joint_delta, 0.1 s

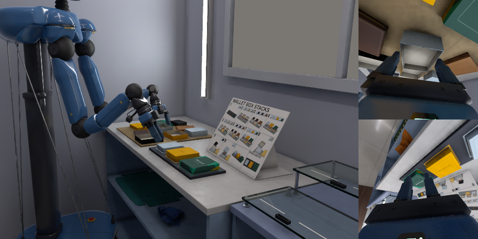R joints 20 8 123 4 -102 -6, 514 -359 129, 47 -10 -88, 21 98 0, 32. L joints 10 7 109 23 -102 -54, 519 204 51, 27 -35 -90, 79 62 0, 93. Torso joints 637. Base. Camera 547 -1752 513, 4 98 -21, 100 -4 1

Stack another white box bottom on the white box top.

L500500500500500500480 B500500500
